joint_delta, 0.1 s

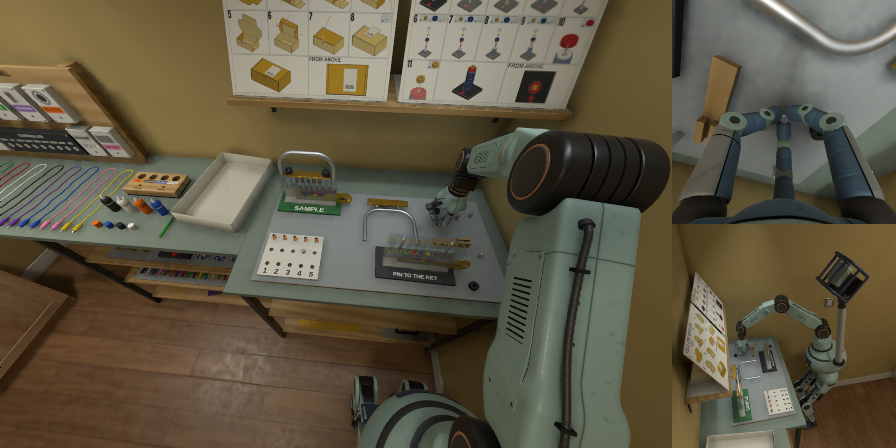R joints 10 42 80 2 50 -9, 567 -98 39, 1 0 -100, 100 -3 1, 7, tips 0 -11 146, 10 5 146, -11 6 146. Torso joints 274. Base. Camera 47 217 665, 60 6 -80, 10 -100 0

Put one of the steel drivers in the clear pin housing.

R500498500500502495493t500510495i486492492m513493492 B500500500
